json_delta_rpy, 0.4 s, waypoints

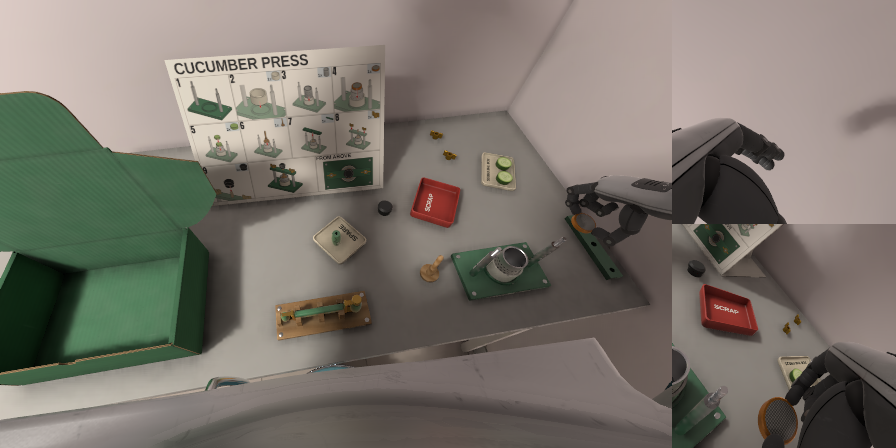R 339 -482 121, 0 -1 -100, 97 26 0, 19, tips 17 22 107, 17 70 107, 6 44 65. L 580 61 601, 42 -11 -90, -87 22 -44, 96, tips 15 12 123, 21 -106 124, 4 -106 125. Base. Camera 125 -8 559, 52 -6 -85, -12 -99 0

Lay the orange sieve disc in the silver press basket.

{"right": {"position": {"x": -20.0, "y": 83.1, "z": 30.0}, "rotation": {"roll": 0.3, "pitch": 0.2, "yaw": 24.1}, "grip": 0.05, "thumb": {"thumb_x": 0.1, "thumb_y": 3.2, "thumb_z": -1.3}, "index": {"index_x": 0.1, "index_y": -3.5, "index_z": -1.1}, "middle": {"middle_x": 0.0, "middle_y": 0.0, "middle_z": 1.3}}, "left": {"position": {"x": -0.6, "y": -1.2, "z": 0.3}, "rotation": {"roll": 0.2, "pitch": 0.0, "yaw": 0.0}}, "base": {"forward": -0.1, "left": 0.1, "turn_left": 0.0}}
